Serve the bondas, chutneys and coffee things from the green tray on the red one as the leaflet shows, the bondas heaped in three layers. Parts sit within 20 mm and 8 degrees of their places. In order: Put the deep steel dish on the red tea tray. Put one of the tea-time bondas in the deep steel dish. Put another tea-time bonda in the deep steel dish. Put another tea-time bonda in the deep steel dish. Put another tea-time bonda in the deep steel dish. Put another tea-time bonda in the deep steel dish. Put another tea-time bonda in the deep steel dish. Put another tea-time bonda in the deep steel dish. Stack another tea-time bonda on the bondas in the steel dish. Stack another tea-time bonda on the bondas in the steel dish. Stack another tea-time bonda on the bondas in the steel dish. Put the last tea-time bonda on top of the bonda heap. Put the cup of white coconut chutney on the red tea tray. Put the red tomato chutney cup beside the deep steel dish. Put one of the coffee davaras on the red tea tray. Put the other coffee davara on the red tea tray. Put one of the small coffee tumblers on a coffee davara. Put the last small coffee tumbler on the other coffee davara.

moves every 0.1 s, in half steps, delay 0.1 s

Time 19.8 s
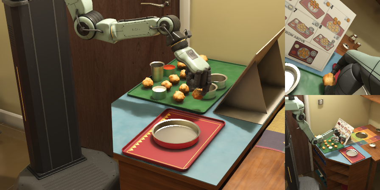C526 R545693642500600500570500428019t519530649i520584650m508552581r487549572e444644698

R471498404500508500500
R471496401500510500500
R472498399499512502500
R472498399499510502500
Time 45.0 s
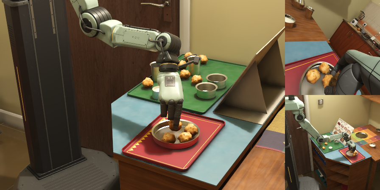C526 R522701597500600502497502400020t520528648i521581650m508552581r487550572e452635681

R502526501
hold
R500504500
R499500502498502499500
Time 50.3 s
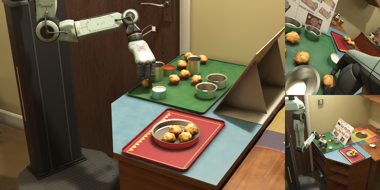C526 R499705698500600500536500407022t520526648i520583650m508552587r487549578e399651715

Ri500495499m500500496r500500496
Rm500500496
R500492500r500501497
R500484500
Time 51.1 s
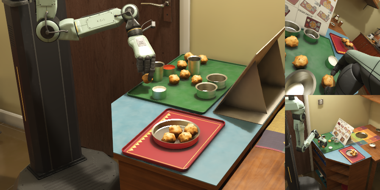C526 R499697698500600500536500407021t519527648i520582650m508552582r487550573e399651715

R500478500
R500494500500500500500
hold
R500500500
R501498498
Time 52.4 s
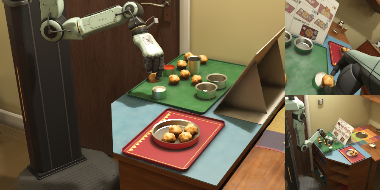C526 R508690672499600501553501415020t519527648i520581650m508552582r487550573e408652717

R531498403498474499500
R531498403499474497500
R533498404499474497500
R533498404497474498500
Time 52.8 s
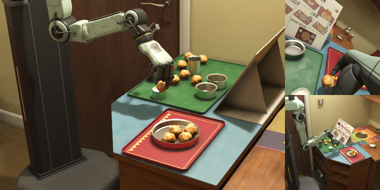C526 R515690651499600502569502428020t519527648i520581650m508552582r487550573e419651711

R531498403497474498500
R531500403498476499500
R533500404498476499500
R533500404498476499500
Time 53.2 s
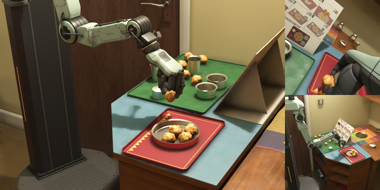C526 R522690630499600501582501442020t519527648i520581650m508552582r487550573e431648698

R531506407498480499500t501504500m500501499
R527516414499482497500
R521532434501486498500
R516544456500490500500
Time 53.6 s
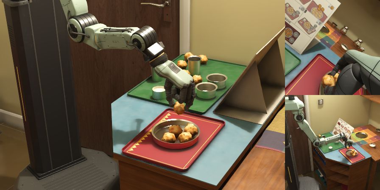C526 R528694611499600501589501454020t520528649i520581650m508553581r487550573e441641683

R509548475
R505542491
R502534501
R501522503
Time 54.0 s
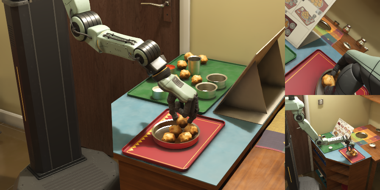C526 R530703608499600501590501456020t520528649i520581650m508553581r487550573e443639679

R499512502
hold
hold
Ri500497500
R500498500t500501500i500499500
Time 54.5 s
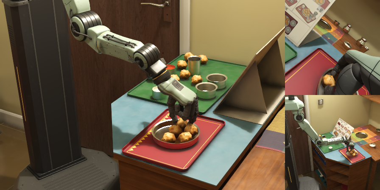C526 R530704608500600500590501456020t520528649i520582650m508553581r487550573e443639680

Rt500499500i500501500
R500496500
R500492500t500499500i500501500
R500486500t500498500i500501500
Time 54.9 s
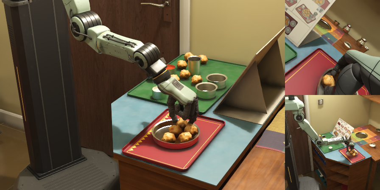C526 R530703608500600500590501456022t520527649i520583650m508553581r487550573e443639680

R499478502t500497500i500503500
R501468507t500493500i500507500m500500502r500500502
R501456523500504500500t500492500i500510500m500499505r500499504
R501452547500510500500m500499506r500499505
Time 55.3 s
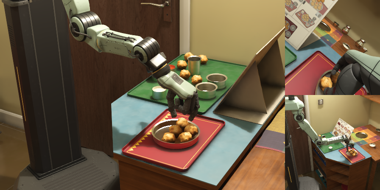C526 R530695612500600500589500454033t520520649i520591650m508552584r487549575e442641682

R500464573500516500500m499500506r500499504
R498478593500520500500r500500503
R499490600500522500500
R499498600502524501500m500500501
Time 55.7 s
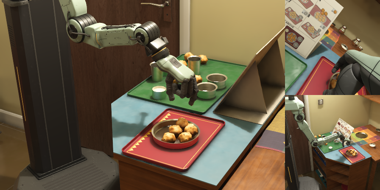C526 R529690632501600500580499441036t520518649i520594650m508553589r487549579e435646696

R499502600502528501500r500500501
R501500601502528501500
R501500601502528501500i499501500
R499500600500528500500
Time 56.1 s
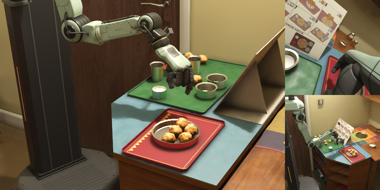C526 R529690651501600500567500426037t520517649i520594650m508553589r487548580e429650707

R499500600501528503500
R499500600501528503500
R501500601502528501500
R501500601502526501500
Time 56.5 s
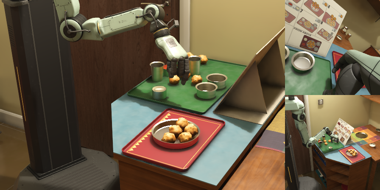C526 R529690674501600500549499413037t520517649i519595650m508553589r487548580e426650713

R501500601502524501500
R502500599502522501500
R501504592503518502500
R500508585503514502500
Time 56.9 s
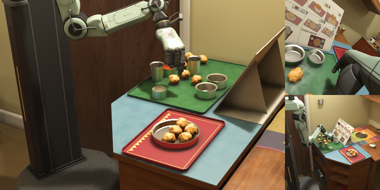C526 R528690698501600500532499405037t520517649i519595650m508553589r487548580e429650718

R499514564501508503500
R501518539501504503500
R501514519
hold
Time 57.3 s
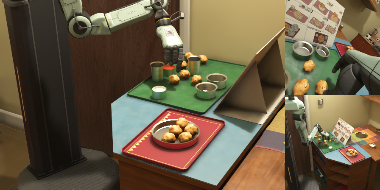C526 R528693705500600499529499404037t520517649i519595650m508553589r487548580e431650720

R500500500
hold
R500504500t499502500i500498500
R500526500t499505500i500495500
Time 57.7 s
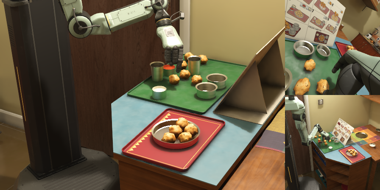C526 R528693706500600500529500404036t520518649i519594650m508553589r487548580e431650720

R498548499t500505500
R498554499t500504500i500495500
R500546500t500504500i500495500
R500526500t500504500i500495500
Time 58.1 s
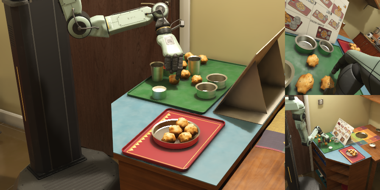C526 R528705705500600500529500404027t519524649i519588650m508552589r487548580e430650720

Rt500504500i500495500
Rt500504500i500495500
Rt500504500i500495500
Rt500501500i500498500
Rt501504499i501495499m500500497r500500497
Rm500500496r500500496
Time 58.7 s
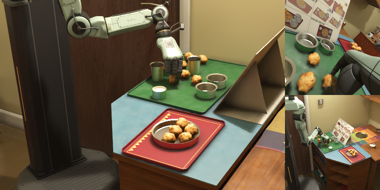C526 R528705705500600500529500404023t519526649i520584650m508552589r487549579e430650720

Rt501506499i501494499
Rt500506499m500500496r500500496
Rm500500496
R500492500r500501497
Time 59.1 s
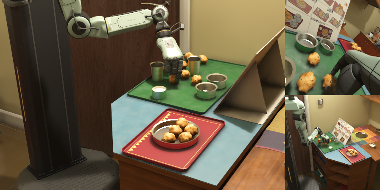C526 R528705705500600500529500404021t519527649i520583650m508553583r487549574e430650720

R500484500m500500498
R500474500
R500466500
R500462500
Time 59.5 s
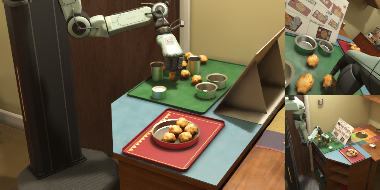C526 R528700705500600500530500404021t519528648i520583650m508553581r487550573e430650720

R500464500
R501478498
hold
R500500500
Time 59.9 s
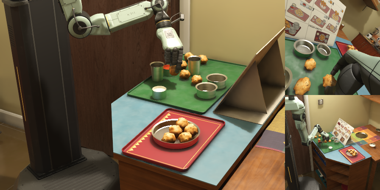C526 R528695705500600500530500404020t519528648i520583650m508553581r487550573e431650720

hold
R499498497
R496494482
R494492462500502500500
R490494437500504500500
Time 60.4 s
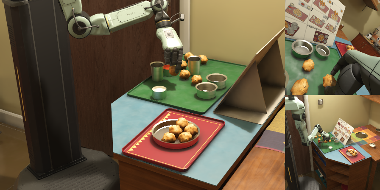C526 R527694701500600500529500404020t519528648i520583650m508553581r487550573e430650719

R485496416500506500500
R481498402500508500500
R481498395500510500500
R480498392498512499500
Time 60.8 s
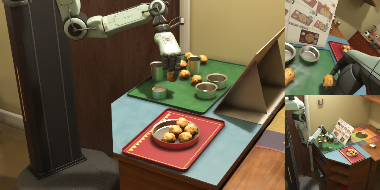C526 R524693680500600501523501403020t519528648i520583650m508553581r487550572e428650715

R480498392498514499500
R482500393498514499500
R482498393497512501500
R480498392497512501500
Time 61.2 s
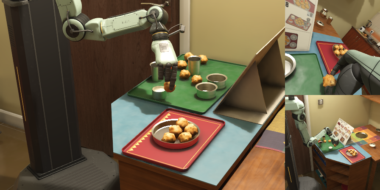C526 R520693656500600501514501401020t519528648i520583650m508553581r487550572e430650710

R482498393498514499500t502504500i500496499
R482500393498514499500
R483498392497514501500
R481498391497512501500
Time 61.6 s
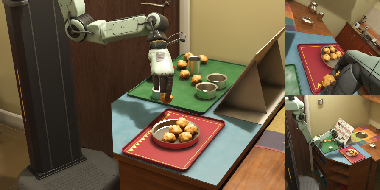C526 R516693632500600501503501400020t521528649i520582650m508553581r487550572e435648702

R482498393497512501500
R484500394498512499500
R484504397498510499500
R484516411497508501500t499504499
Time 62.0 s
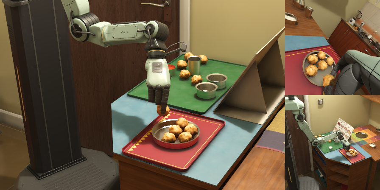C526 R512693609500600502495502400020t521528649i520582650m508553581r487550572e441644691

R487528429497506501500
R493538455
R498542478497502498500
R501534494
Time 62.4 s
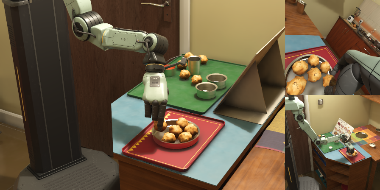C526 R510701597500600501492501400020t520529649i520582650m508553581r487550572e444641685

R502524501
R501512503
hold
hold
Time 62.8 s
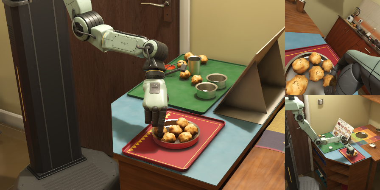C526 R510704597500600500492500400020t520529649i520582650m508553581r487550572e444641685

hold
R500498500t500501500i500499500
Rt500499500i500501500
R500496500
R500492500t500499500i500501500
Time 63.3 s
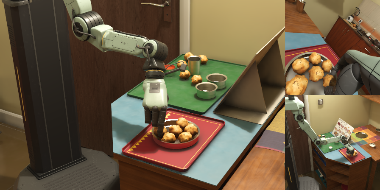C526 R510704597500600500492500400021t520528649i520584650m508553581r487550572e444641685

R500486500t500499500i500501500
R500476500t500497500i500504500m500500502r500500502
R502466505500498500500t500493500i499507500m500499504r500499504
R508456527502492501500t500491500i499509500m500500506r500499505
